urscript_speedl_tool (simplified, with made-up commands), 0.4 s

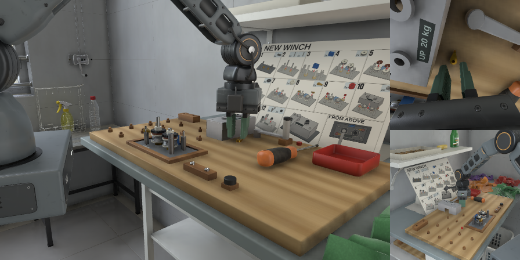R 102 170 680, 0 100 0, 94 0 -35, 19. Camera 219, 0 24 97, 100 0 0

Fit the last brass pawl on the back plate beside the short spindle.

speedl(in_tool([0.001, 0.001, 0.039, 0.00, 0.00, 0.00]), a=5)
rq_move(254)
